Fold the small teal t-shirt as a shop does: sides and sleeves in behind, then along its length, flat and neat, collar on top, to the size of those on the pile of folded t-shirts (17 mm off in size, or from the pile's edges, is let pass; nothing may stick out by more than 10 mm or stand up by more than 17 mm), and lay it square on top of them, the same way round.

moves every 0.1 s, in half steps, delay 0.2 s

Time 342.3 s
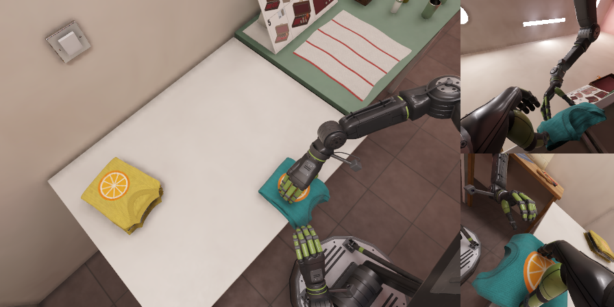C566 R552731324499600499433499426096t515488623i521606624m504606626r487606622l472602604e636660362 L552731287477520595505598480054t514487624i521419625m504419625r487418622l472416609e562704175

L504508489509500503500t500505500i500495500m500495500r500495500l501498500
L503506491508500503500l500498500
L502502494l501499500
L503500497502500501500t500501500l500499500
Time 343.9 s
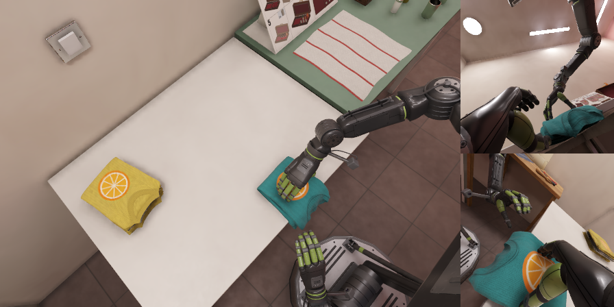C566 R550731326499600499433499426096t515488623i521605624m504605625r487606622l472602604e634661362 L553733284477511597502599490066t515494624i521413625m504413625r487412622l473410609e563706178

R496500505m499500500
hold
hold
hold
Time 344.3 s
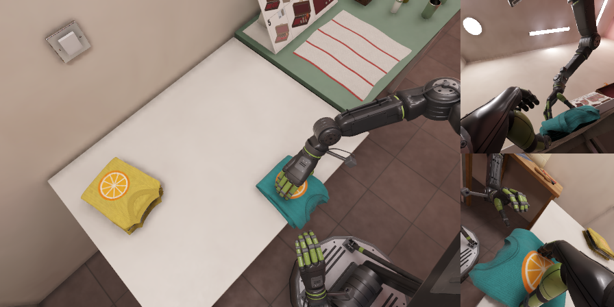C566 R549731327500600499433499426096t515488623i521605624m504605625r487606622l472602603e634661361 L553733284477511597502599490066t515494624i521413625m504413625r487412622l473410609e563706178

hold
hold
Rm500501500
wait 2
Ri500499500
Ri500497500
Ri500496501
Ri500495501
Ri500494502
R503500497i500494502
R506500494i500493502
R509500493
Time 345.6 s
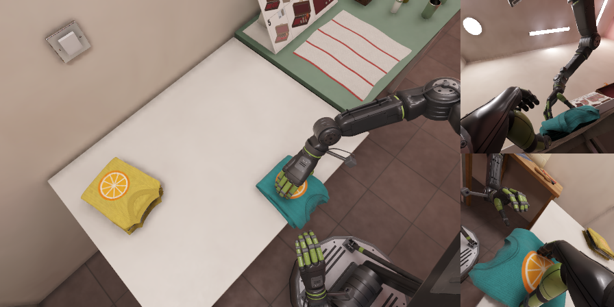C566 R549731327500600499433499426096t515488623i521600625m504605625r487606622l472602603e634661361 L553733284477511597502599490066t515494624i521413625m504413625r487412622l473410609e563706178

R510500491i500495501
R510500491i500496501
R510500491500498500500
R510500491
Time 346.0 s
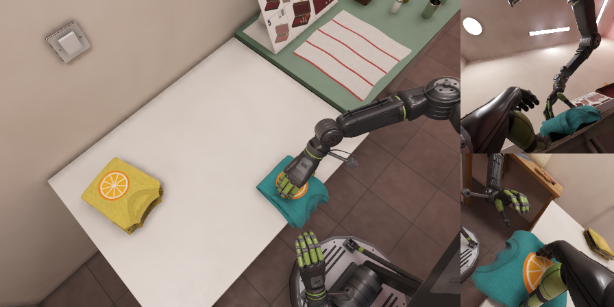C566 R550731325499600499432499426096t515488623i521596627m504605625r487606622l472602603e635661362 L553733284477511597502599490066t515494624i521413625m504413625r487412622l473410609e563706178

R509500493
R508500494
R506500496i500499500
hold
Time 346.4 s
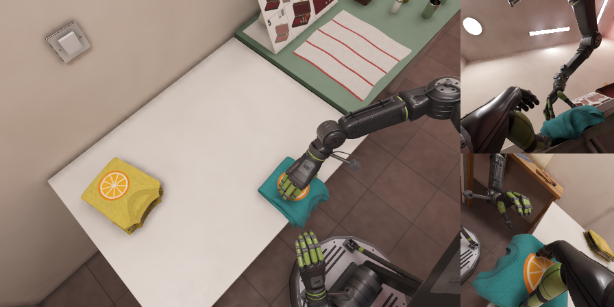C566 R551731324499600499433498426096t515488623i520595627m504605625r487606622l472603603e636661362 L553733284477511597502599490066t515494624i521413625m504413625r487412622l473410609e563706178

Ri501500500
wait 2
R503496497m500501500
R503490497500500500500r500499500 L498500499
R503484499 L498500499500502500500
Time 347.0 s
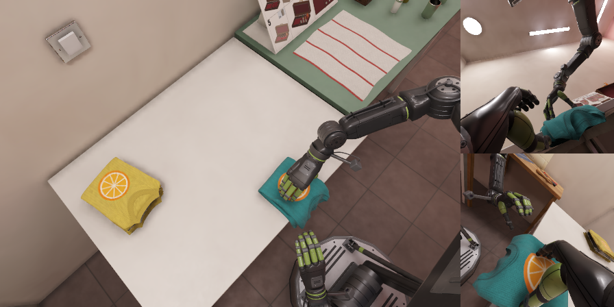C566 R552731324499600499433498426096t515488623i521595627m504605625r487606622l472603603e636661362 L553733284477511597502599490066t515494624i521413625m504413625r487412622l473410609e563706178

R502482501499502502500 L498498499
R501480498i500505499m501500500e504486506 L497498497500502500500
R501478498499502502500t500501500i500507499m500499500e502486505 L497500497
R502478501499502502500i500508498m500499500e502486505 L497500497500502500500
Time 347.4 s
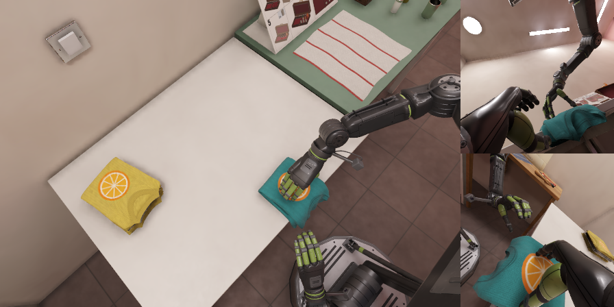C566 R552727324498600498432498426096t515488623i521596627m504606625r487605622l472603603e637659363 L552733284478511597502599490066t515494624i521413625m504413625r487412622l473410609e562706178

R502480501497502501500t500501500m500498500r500499500l500501500 L498498499
R503480499497502501500m500499500r501500500 L496498499500502500500
R503480499499504502500t500501501i499500500m500498500r500499500l500499500 L496498499500504500500t500501500l500499500
R504482499496506505500m500499500l500499500 L496500499
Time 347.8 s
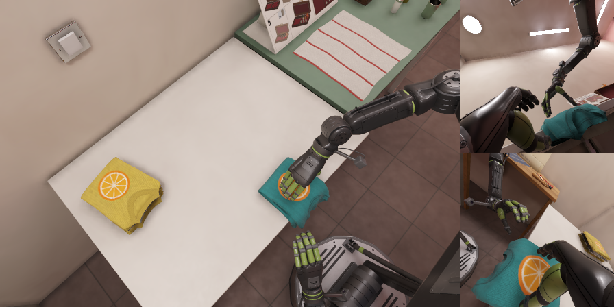C566 R552724324497600497431496427096t515490623i521603625m504605625r487605622l472603603e638657364 L551734284479511597502599490066t515494624i521413625m504413625r487412622l473410609e562706178

R506484500492508510500t500502501i500499501m500498500r500498500l500499501 L496500499500502500500
R514484503490512516500m500499500l500498501 L497498497500502500500
R524484504489514519500i500498500m500499500l500502499 L495498496500504500500i500499500m500499500r500499500
R534486506486514522500t500504501r500499500l500499500 L494500498
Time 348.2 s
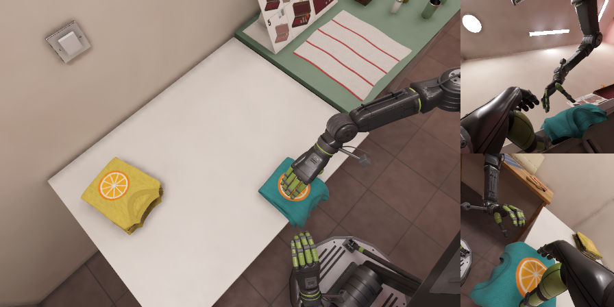C566 R552720324492599493428489431096t515491624i521603625m504603625r487603622l472602603e641656365 L550734284481511598502599489067t515494624i521413625m504413625r487412622l473410609e560706178

R540488506486516522500t500510502i500497500m500498500r500498500l500499501 L494500498502502501500
R548488509484518522500t500501500i500505499m500499500 L496500499502504501500
R552486508483516524500t500506501i500503499m500498500r500497500l500498501 L494500498500504500500
R557490508485516524500t500497499m500497500 L492498497
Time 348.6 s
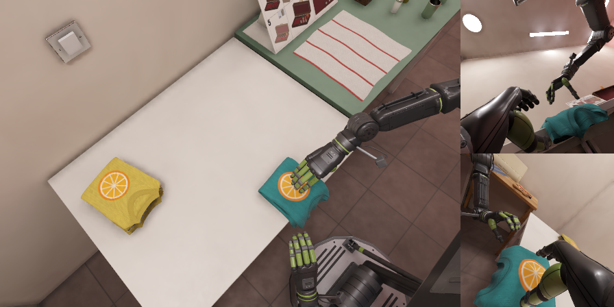C566 R560717325472595484423468444085t515498626i521596627m504601625r488601622l472601604e662661366 L549734283484510598502599490068t515494624i521412625m504412625r487411622l473411609e558705179

R559492506485518524500t500499499m500496500r500497500l500498501 L492498497500502500500
R557492506483518524500l500501500 L494500498500504500500
R555496507483516524500t500501499m500498500r500498500 L494500498500504500500t500501500
R547500504487516525500l500498501e579542445 L492500497500504500500l500498499
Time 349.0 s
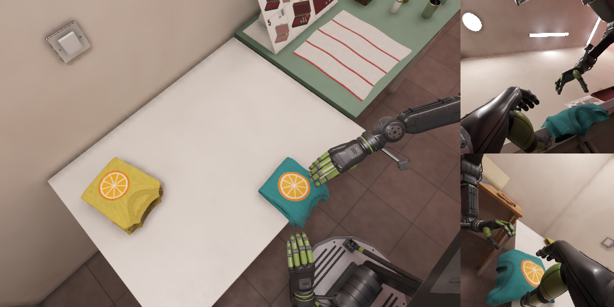C566 R572714327453585478425448460085t515496625i520596627m504598625r488598622l472599605e684667360 L547734283487510599502599490068t515494624i521412625m504412625r487411622l473411609e556705179

R538502501489514524500m500499500 L492500497
R530504500489514524500t500504500i501506498m500498500r500498500 L492500497500502500500
R530512500491512526500t500510501i500503499m500497500 L492500497500504500500
R532520501494512528500t500501500i501504498m500498500r500498500l500498501 L492500497i500499500m500499500r500499500
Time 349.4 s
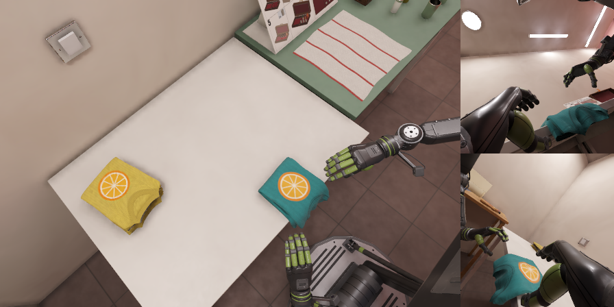C566 R580714328436573477432432474083t515498624i520596627m504597625r488597622l472597606e699677347 L546735283489511599502599490068t515495624i521412625m504412625r487411622l473412609e555704179

R533526501494514528500i500503498e534572393 L492500497500504500500
R533532501494514528500t499497500i500500499r500498500e522574385 L492500497
R532536501494514528500t500505501i500506499m500498500e505568385 L492500499500504500500
R525536501492514527500t500501500i500503498r500498500l500499501e490560392 L492500499t500501500l499496499
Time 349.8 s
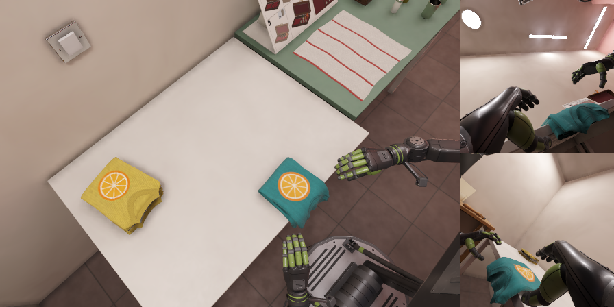C566 R587719328420557481446418484079t515500624i521594627m504595625r488595622l472596607e707692325 L544735282492511599501599489069t515495624i521411625m504411625r487411622l473412609e553704180

R521534501493514525500t500501500i500506498m500499500r499500500l500499500e476552400 L492500499500502500500
R515532501496514524500t500506500m500499500e466546411 L494502500500504500500
R509528499496512524500t500499500i501503498m500499500r500499500l500499500e459540426 L492502499
R504524499494510521500t500499500i501498498m500498500e458534440 L492500497500502500500i500499500m500499500r500499500
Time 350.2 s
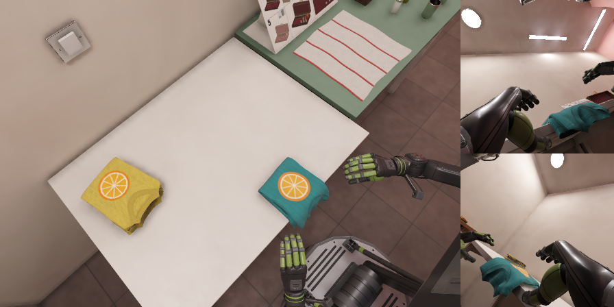C566 R592726329408538488462408494075t515503625i520595627m504593625r487594622l472594607e703704303 L543735282494510599501599490070t515496624i521411625m504411625r487411622l473409608e552703181

R502520501496508516500m500499500e462526459 L494500500500502500500
R499516502499506510500i500497498m500499500r500499500e467518473 L494500500500504500500
R497516501499504510500t500504500i500507500m500498500r500499500e469516480 L494500500
R495514502500504511500t500499500i500506500m500499500e467514484 L494500500500502500500
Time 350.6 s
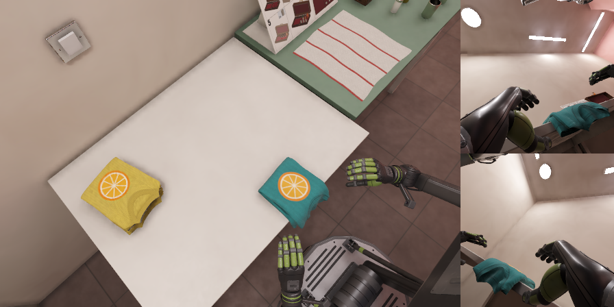C566 R592730329404527493473404498074t515503625i521592626m504592625r487593622l472593607e696709294 L541735282496510599501599490071t515496624i521410625m504410625r487410622l472408608e551703181

R495512502501504509500t500502500i500497500e467514484 L494500500500502500500
R493512502499504508500t500498500i500497499r500499500l500499501e469512487 L494500500500502500500t500501500
R492512504499504508500i500498499 L496500501500502500500
R492508504499504508500i500498499 L496500501500502500500
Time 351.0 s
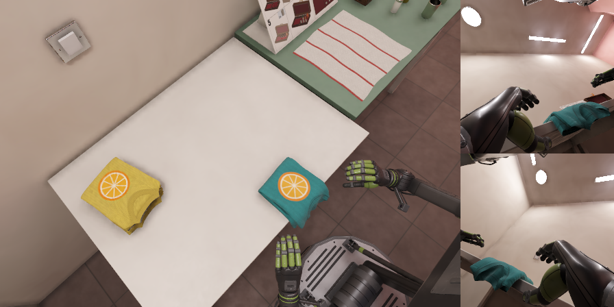C566 R591733329402519496481402499073t515504625i521593626m504591625r487592622l472593607e687713289 L540736281498510599500599490071t515496624i521410625m504410625r487410622l472408608e549703182

R492508504499504508500t500505500i500498500m500498500 L496500501500502500500
R492508506500504506500t500499500i500499500m499500500 L498498499500502500500
R492508506500502506500t500503500i500497500m500499500 L498500499500502500500
R493506502501502504500t500498500i500498500m500501500 L498500499
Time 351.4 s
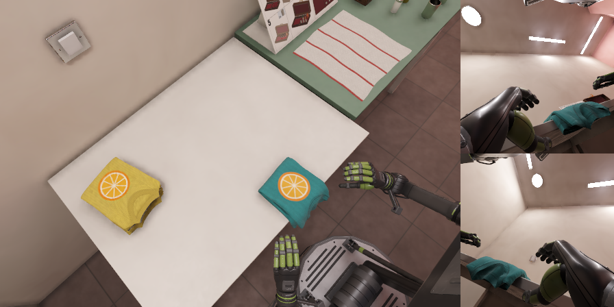C566 R589735330401513499487401500071t515505625i521592625m504590625r488591622l472592608e683714289 L539736281499510599500599490071t515496624i521410625m504410625r487410622l472408608e549703182

R496502501499502502500i500499500
hold
hold
hold
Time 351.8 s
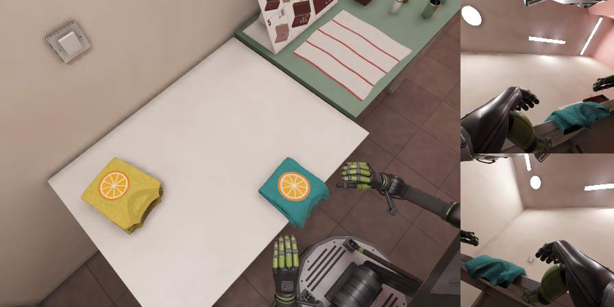C566 R588736330401510500490401500071t515504625i521590625m504590625r488591622l472592608e680715289 L539736281500510599500599490071t515496624i521410625m504410625r487410622l472408608e548703182

hold
hold
R499500502 L499500502
R499502504 L499500504
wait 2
R485498499 L502494513
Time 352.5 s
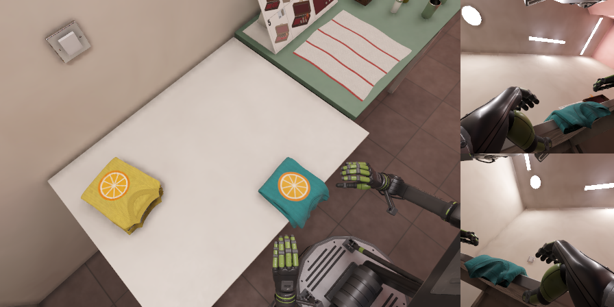C566 R588736330401510500490401500072t515504625i521590625m504590625r488591622l472592608e680715289 L539736281500510599500599490071t515496624i521410625m504410625r487410622l472408608e548703183

R471496498 L501488528
R463498502 L497490537
R463498508 L495496538
R463498508 L495500538
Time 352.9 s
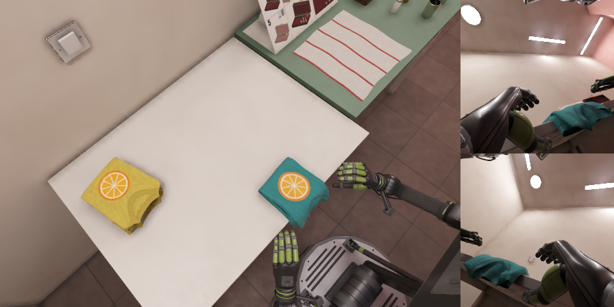C566 R583736330401510500490401500072t515504625i521590625m504590625r488591622l472592608e676716290 L539734286500510599500599490072t515496624i521410625m504410625r487410622l472408608e548704185

R464498506 L495498537
R466498505 L497498533
R468498499 L501498532
R470498494 L508498531
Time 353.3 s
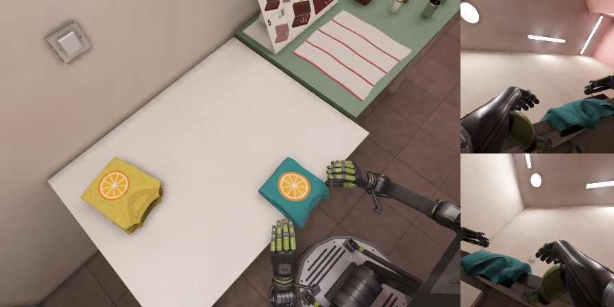C566 R575735332401510500490401500072t515504625i521590625m504590625r488591622l472592608e670717292 L537734294500510599500599490072t515496624i521410625m504410625r487410622l472408608e548706191

R472498488e485500501 L513498528
R478498486e490500499 L517498525
R481500482e489502494 L520498522
R483500481 L519498518
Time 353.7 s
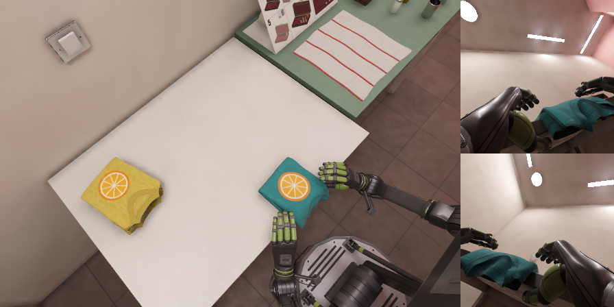C566 R568735329401510500490401500072t515504625i521590625m504590625r488591622l472592608e666717292 L540734301500510599500599490072t515496624i521410625m504410625r487410622l472408608e549708195

R488498485 L517498512
R494498492 L511498506
hold
hold
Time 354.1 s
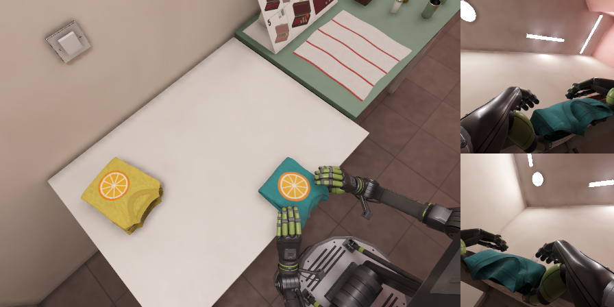C566 R566735326401510500490401500072t515504625i521590625m504590625r488591622l472592608e665717290 L543734303500510599500599490072t515496624i521410625m504410625r487410622l472408608e550709197

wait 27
R503500492 L507498498
R505500487t500498500r500497500l500498501 L512498496t500499500m500501500
R510498484500502500500t500503500i500497500m500498500r500494500l500494501 L516498491e499498491
R512498485500504500500t500502499r500498500l500498501 L517498489500498500500i500501500r500504500l500503501
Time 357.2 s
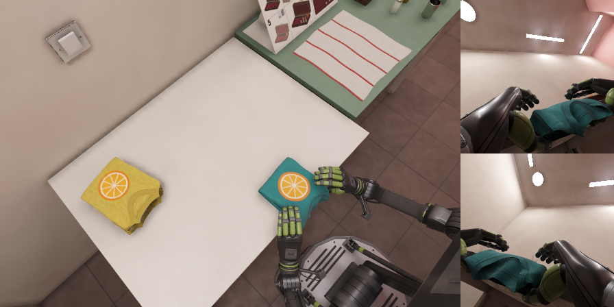C566 R566736325401511500489401500072t515504625i521590625m504590625r488591622l472592608e665717289 L544734303500510599500599490071t515496624i521410625m504410625r487410622l472408608e551709196

R512498485501504498500t500504500r500496500l500497500 L516498491497496501500t500493500i499504500m500502500r500506500l500506501
R509496486501504498500i500497500m500496500r500499500l501500500 L513496492496494501500t500496500m500504500r500503500l500503501
R506494489500504494500t500504500i500497500m500498500r500495500l501495500 L510494495494494500500t500494500m500502500r500504500l500503500
R502490494499504491500t500509500i500494500m500497500l500498499 L507490498492496499500i500504500m500504500l500502500
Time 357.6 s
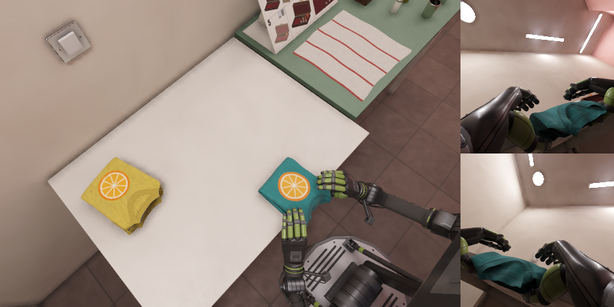C566 R568735322401512503488401500067t515506625i521587625m504589625r488586622l472588610e668717284 L547734301498512599500599488066t515493624i521412625m504412625r487414622l473413610e552709192

R501488496499504491500t500503500i500496500m500496500r500498500l499502499 L504488499492496499500t500496500i500502500m500501500r500505500l500504500
R501488498499506491500t500501500i500498500m500498500r500496500l499499498 L502486501491496501500t501490500i500505500m500503500l500503500
R498486499500506489500t500507499i500495500m500496500r500494500l499498498 L501486503489496500500t500497500i500505500m500505500r500503500l500503500
R499486497498504487500t500504500m500495500r500495500l499498498 L501486503487496500500t500496500r500505500l500503500
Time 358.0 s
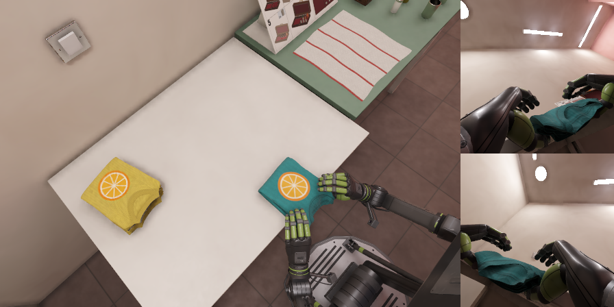C566 R568734321402517506483401501056t515512625i521582625m504585625r488583622l474581611e671716281 L548733301494517598501599483059t515489624i521416625m504415625r487417622l473415610e553708189

R499486497498504487500t500504500i500495500r500497500l499500499 L502486501486494497500i500505500m500505500l500503500
R501488498498504489500t500502500m500495500l500499500 L502486501488496498500m500505500
R500490500t500504500i500498500m500499500r500496500l500496500 L502492501492498499500t500496500m500501500r500503500l500504500
R500496500t501511498i500495499m500498499r500496500l500495500 Lt500499500m500502500r500500499l500501500
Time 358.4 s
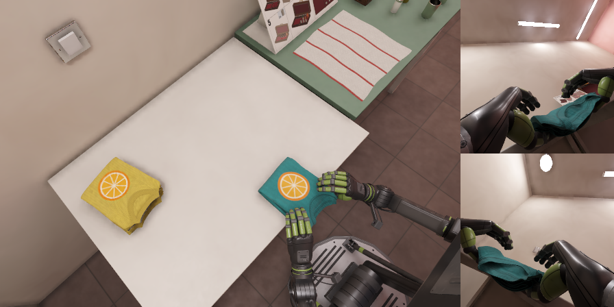C566 R568732321404526509474403502048t515516624i521578625m504580625r488578622l472580609e675715278 L548730301491526596502597474049t515484624i521421625m504420625r487422622l473419610e553706184

R500498500500500500500t500503500i500498500m500499500r500495500l500495500 Lt500494500i500504500r500505500l500505500
Rt500497500i500501500r500502500l500503500 Lt500501500i501500500r500499500l500499500
Rl500504500
R501500503
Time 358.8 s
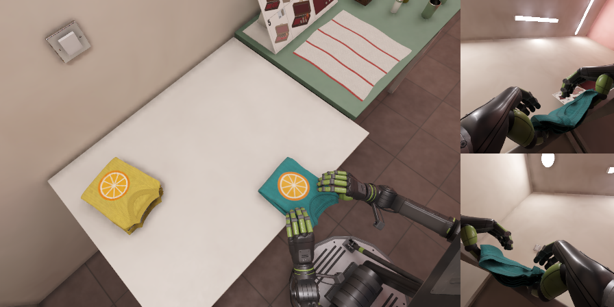C566 R568731320405529510471404503038t516522624i521574625m504577625r488573622l472574609e677715277 L548730301490530595503596471041t515480624i520425625m504423625r487426622l472424610e554705182

Rt500499500
hold
Rt500501500i500499500m500499500r500499500l500499500 Lt500499500i500501500m500501500r500502500
R500496500499502496500t500503500r500495500l500495500e511498504 L500496500496498501500t500497500i500502500r500505500l500506500
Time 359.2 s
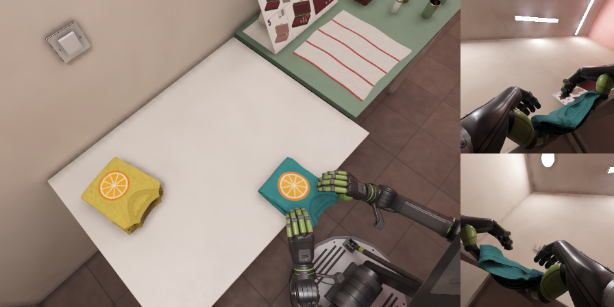C566 R568731321405529510471404503044t515517624i521576625m504577625r488576622l472579609e677715277 L548730301490529595503596471044t515483624i521424625m504423625r487424622l472421610e554705182

R501492498500504489500t500510499i500495500m500498500 L502492501492496499500t501490499i499505500m500502500r500505500
R503490499500504489500t500505500m500495500 L503490499490496499500t500495500i500505500m500505500l500503500
R503490497499504491500t500499500i500500501m500499500r500497500l500497500 L503490497490496499500t500501500i500501500m500501500r500502500l500502500
R503492499497504490500t500503500i500498500m500498500r500496500l500496500 L501492496490496499500t500497500i500503500m500502500r500504500l500504500
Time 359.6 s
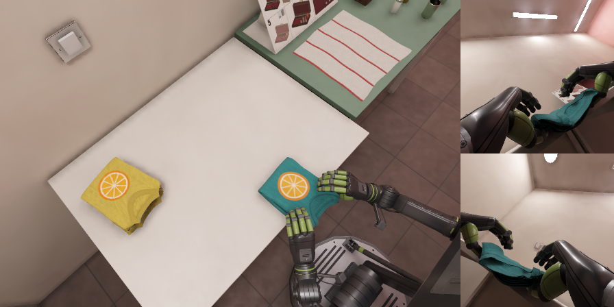C566 R569730321407534512466406504034t515524624i521572625m504575625r488572622l472574609e680714277 L548729301489534593504594466035t516476624i521428625m504426625r487428622l472427610e555705180

R504492501497504490500t500503500i500495500m500495500 L501494498490496499500t500497500i500504500m500505500
R504496501499506491500i500493499m500495500r500496500l500496500 L500496500492496499500i500505500m500505500r500504500l500504500
R503500499t500503500i500495500m500495500r500496500l500496500 L500500500494494500500t500496500i500505500m500505500r500504500l500503500
R503502499499502496500t500503500i500495500m500495500r500496500l500495500 L501504498496496501500t499496500i500505500m500505500r500504500l500504500
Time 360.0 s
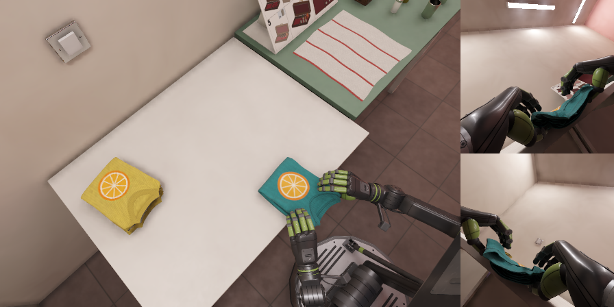C566 R569729321410540514460408506030t515525624i521569625m504571625r488568622l472570609e682713277 L549728300487540591506592460030t516475624i521431625m504430625r487432622l472430610e557704178

R504506501499502496500t500503500i500496500m500495500r500496500l500495500 L501504498496498499500i500505500r500504500l500504500
R502506501t500503500i500495500m500495500r500495500l501495500 L500504500496500499500t500496500i500506500m500505500r500505500l500505499
R502504501499500497500t500505500i500495500m500495500r500495500l501496500 L500504500t500496500i500505500m500505500r500505500l500505499
R502504501499500496500t500504500i500495500m500495500r500495500l500496500 L501504498496500499500t500496500i500505500m500505500r500505500l500505500
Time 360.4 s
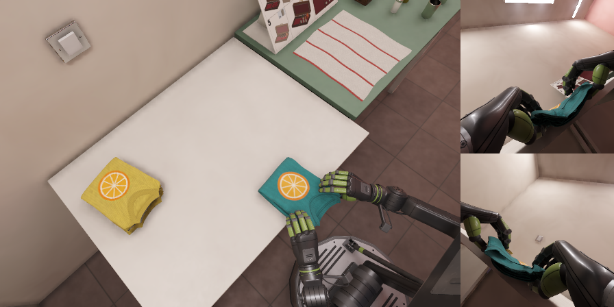C566 R570730320411543516457410508020t515528624i521563625m504564625r488562622l472564609e684713275 L549729299485544589508590457019t515471624i521438626m504436625r487437622l472435610e559704176

R502504501t500504500i500495500m500495500r500496500l500496500 L501504498t500496500i500505500m500505500r500504500l500504500
R502504501499500497500t500504500i500495500m500495500r500495500l500495500 L501504498496500501500t500495500i500506500m500505500r500506500l501505500
R504504501499500496500t500504500i500495500m500495500r500495500l500495500 L501506498t500495500i500507500m500505500r500506500l501505500
R502502501t500504500i500494500m500495500r500495500l500495500 L500504500498500499500t500494500i500507499m500505500r500506500l500505500
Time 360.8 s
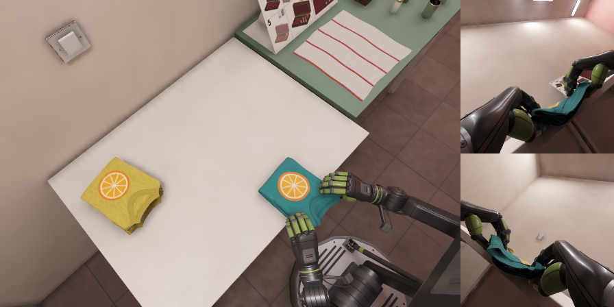C566 R570731320412546516455411508010t515533624i521557626m504558626r488557622l472559609e685712276 L549730299485546587508589455010t515467625i521443626m504442625r487443622l472441609e559704176

Rt500505500i500494500m500494500r500495500l500495500 Lt500493500i500509498m500505500r500506500l500505500
R499500502t500506500i500493499m500494500r500494500l500494500 Lt500492499m500506500r500506499l500505500
Rt500507499i500492498m500493499r500495500l500495500 Lt500496499i499504499m500507500l500505500
Ri500494498m500497498 Lm500508499
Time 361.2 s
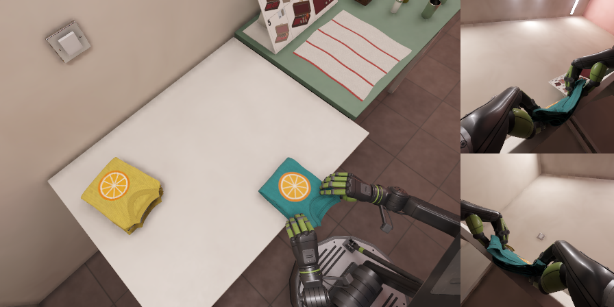C566 R571731320413547516454412508005t515533625i521554627m504553627r487551622l472552609e685712276 L549731298485547587508588454006t515467626i522447627m504446627r487451622l472447609e560704176

Rt500516495i499490496m500495497 Lt501485496i499508497m501504497
Rt501523492i498486495m501493496 Lt502476493i499512496m501504496
Rt502526490i498484494m501492496 Lt503470489i498515494m501506495
hold
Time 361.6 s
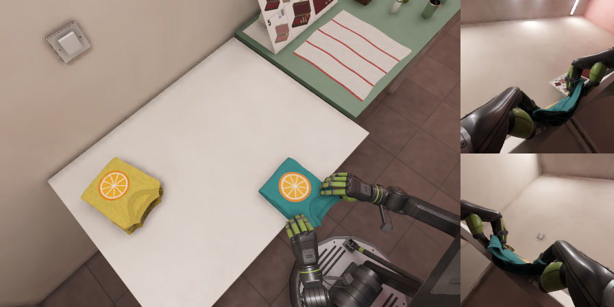C566 R571731320413547516454412508003t516534625i522553626m504552626r487548622l472549609e685712276 L549731299485547587508588454004t515466626i522447626m504447627r487453621l472451609e560704176

hold
Ri494487495m500491496 Lm501508496
hold
Lt504473490
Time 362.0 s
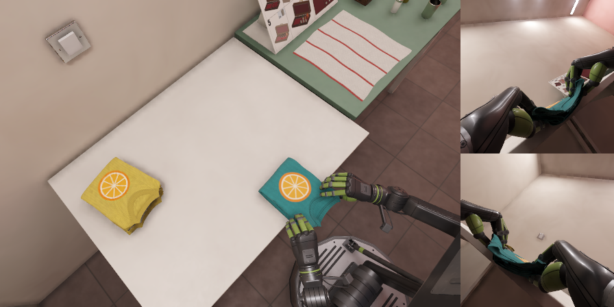C566 R571731320413547516454412508002t516534625i525550626m504553627r487548622l472549609e685712276 L549731299485547587508588454004t514465626i518446626m504447626r487453621l472451609e560704176

Ri498485494
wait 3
R499500502498500499500 L500498500
R499494502 L500492500498500499500
R499486502499500497500 L499486502496500499500
